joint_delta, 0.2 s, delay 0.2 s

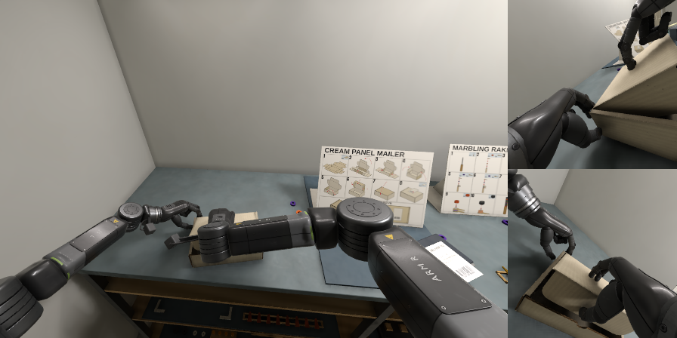R joints 76 2 -100 92 23 -81 95, 482 116 118, 25 2 -97, 96 11 25, 61, tips 14 7 124, 24 82 125, 6 83 125, -10 41 60, -22 40 55. L joints 48 44 -59 62 -52 40 118, 576 229 53, 11 -47 -88, -71 58 -40, 26, tips 15 -26 124, 24 -67 125, 6 -67 125, -10 -40 66, -21 -40 59. Torso joints 380. Base. Head 0 35. Camera 81 3 649, 82 0 -57, 0 -100 0

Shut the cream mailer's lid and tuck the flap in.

R486501478504447501527487t501503500i500501500m500499500r499500502l500500501 L500500500501500501500499t501500500i500501500m500500500r500500500l500500500 B500500500
